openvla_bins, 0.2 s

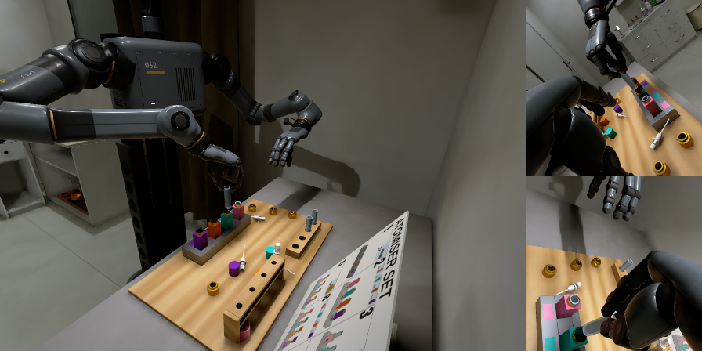R -103 29 717, 3 91 41, 95 -15 28, 5, tips 16 34 123, 24 51 123, 6 59 125, -14 43 56. L 64 -45 879, -21 97 10, 50 2 86, 96, tips 17 13 122, 29 -106 123, 6 -107 125, -18 -107 121. Camera 493, 4 -91 -40

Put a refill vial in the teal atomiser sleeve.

126 128 128 128 126 127 0 128 128 128 128 128 128 128 128 128 128 128 128 128 128 128 128 128 128 255 128 128 128 128 128 128 128 128 128 128 128 128
